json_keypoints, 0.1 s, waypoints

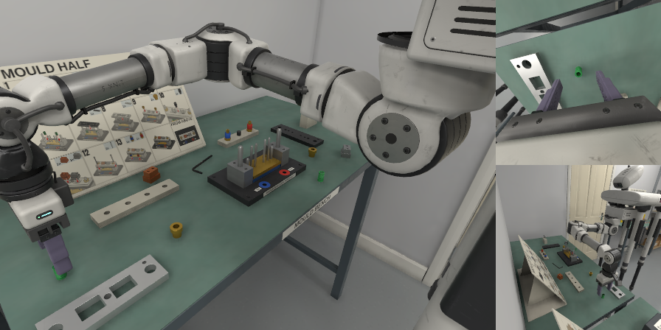R 577 378 54, -1 0 -100, 100 5 -1, 64. Base. Camera 138 403 418, 60 -62 -51, -70 -71 4
{"arm": {"points": [577.8, 377.4, 174.3, 534.7, 375.7, 54.7, 618.8, 379.8, 54.0]}, "base": [0.0, 0.0, 0.000]}

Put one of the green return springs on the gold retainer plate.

{"arm": {"points": [578.0, 376.0, 163.3, 551.4, 375.1, 43.6, 602.5, 377.6, 43.1]}, "base": [0.1, -0.4, 0.000]}
